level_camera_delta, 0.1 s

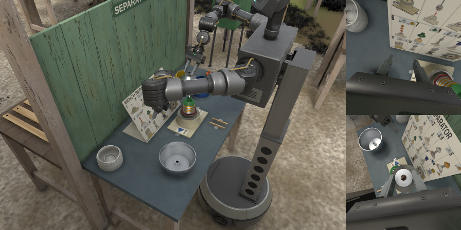R 100 856 1283, -38 82 -42, -75 0 66, 44. L -84 981 1055, -30 94 17, 50 0 86, 54. Base. Camera 1194, 0 69 73, 100 0 0

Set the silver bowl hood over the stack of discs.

R502491455499513500490 L501499500 B500500500
